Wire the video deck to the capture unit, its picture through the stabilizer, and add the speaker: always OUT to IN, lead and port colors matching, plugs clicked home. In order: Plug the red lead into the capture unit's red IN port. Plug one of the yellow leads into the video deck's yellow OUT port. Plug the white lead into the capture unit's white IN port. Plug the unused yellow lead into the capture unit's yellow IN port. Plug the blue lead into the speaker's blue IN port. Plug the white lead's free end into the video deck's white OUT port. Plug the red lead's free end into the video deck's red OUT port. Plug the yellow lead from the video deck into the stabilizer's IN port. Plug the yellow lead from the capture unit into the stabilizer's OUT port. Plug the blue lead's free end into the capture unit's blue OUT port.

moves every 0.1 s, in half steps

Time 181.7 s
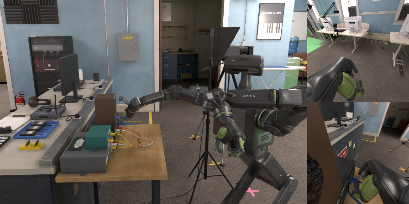C516 R441658692448586500500501600012t517528606i517567608m506543575r490540567l478540559e538606691 L556606451463586464430500572012t517473606i518434608m506457574r490460566l479461559e629563466

R548422501
R558416502
R565418502
R566426503t500499500
R563438501e535524516
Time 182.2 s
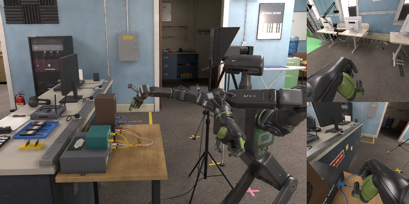C516 R456638692448585499500501600012t517528606i517566608m506543575r490540566l478540559e550612698 L557606451463586464430500572012t517473606i518434608m506457574r490460566l479461559e629563466

R556448501e526522511
R546460500e519518506
R530474499
R513488498
hold
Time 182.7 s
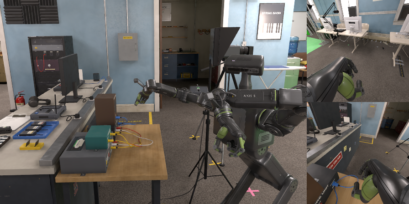C516 R466629693448586499500501600012t517528606i517566608m506543575r490540566l478540559e555616699 L557606451463586464430500572012t517473606i518434608m506457574r490460566l479461559e629563467

hold
hold
hold
hold
hold
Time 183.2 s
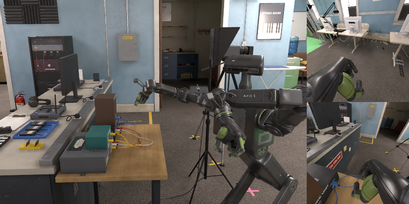C516 R466629692448586499500501600012t517528606i517566608m506543575r490540566l478540559e554616699 L557606451463586464430500572012t517473606i518434608m506457574r490460566l479461559e629563466

hold
hold
hold
hold
hold
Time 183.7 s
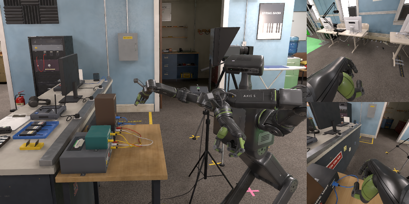C516 R466629692448586499500501600012t517528606i517566608m506543575r490540566l478540559e554616699 L557606451463586464430500572012t517473606i518434608m506457574r490460566l479461559e629563466

done
